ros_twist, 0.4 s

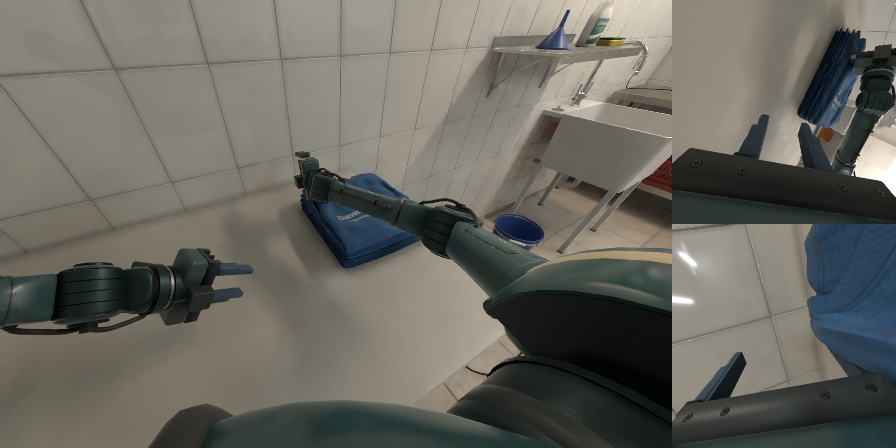R 766 -271 927, 96 -9 -28, -28 1 -96, 109. L 442 -10 914, 26 -72 -64, 21 -61 77, 41. Base. Head -28 40. Camera 104 -40 1296, 68 -36 -64, -47 -88 0

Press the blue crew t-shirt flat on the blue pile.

right_twist: {linear: {x: 0.000, y: -0.004, z: 0.000}, angular: {x: 0.00, y: 0.00, z: 0.00}}
right_gripper: {position: 0.110}
left_twist: {linear: {x: 0.000, y: 0.000, z: 0.000}, angular: {x: 0.00, y: 0.00, z: 0.00}}
left_gripper: {position: 0.041}
cmd_vel: {linear: {x: 0.000, y: 0.000}, angular: {z: 0.000}}
head: {pan: 0.00, tilt: 0.00}
